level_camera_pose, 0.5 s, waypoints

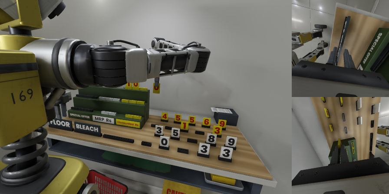R 63 146 768, 0 100 0, -27 0 -96, 5. L -431 305 677, 0 100 0, 28 0 96, 22. Base. Camera 399, 1 28 96, 100 -2 0
R516536442500600500473500404005 L392576419500600500528500596022 B500500500

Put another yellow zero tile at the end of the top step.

R499528457500600500473500404000
